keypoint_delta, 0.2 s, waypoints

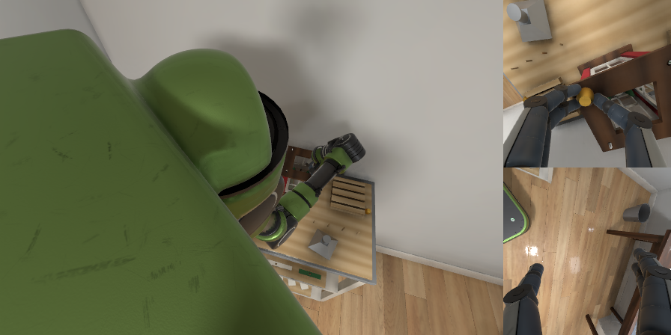R 404 887 -250, 43 90 2, 90 -43 3, 126, tips 0 -75 146, 12 74 147, -12 74 147. L 263 790 518, 2 100 -3, -70 3 71, 15, tips 0 16 144, 12 -17 146, -12 -15 146. Base. Head 68 55. Camera 998, 0 82 58, 100 0 0

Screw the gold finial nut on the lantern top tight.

R500500500i500500500m500500500 L500499500512499492486500507t500480491i500520492m500517493 B500500500
